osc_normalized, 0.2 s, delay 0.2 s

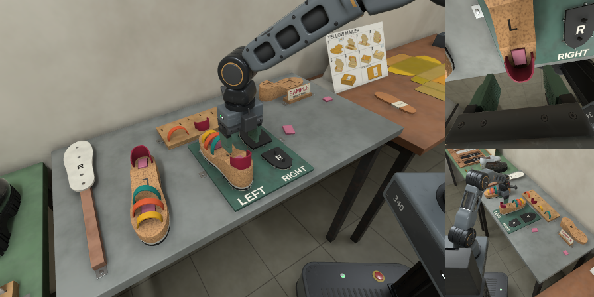R 527 -191 165, -1 3 -100, -85 -53 -1, 70. Base. Camera 533 287 555, 7 -75 -66, -100 -4 -5

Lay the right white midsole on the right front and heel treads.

[0.000, 0.000, 0.000, 0.000, 0.000, 0.000, -0.49, 0.209, 0.000, 0.003]
